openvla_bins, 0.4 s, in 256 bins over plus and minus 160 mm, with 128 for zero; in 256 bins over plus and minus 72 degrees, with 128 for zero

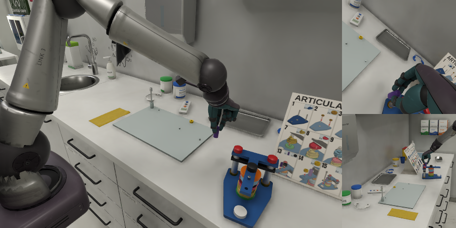R 148 43 664, 0 87 49, 61 -39 69, 9, tips 15 33 124, 24 56 126, 6 58 125, -10 42 58, -22 41 52. Base. Camera 549, -1 -88 -48

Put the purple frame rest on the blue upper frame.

163 167 63 128 139 134 0 128 128 128 128 128 128 128 128 128 128 128 128 128 128 128 128 128 128
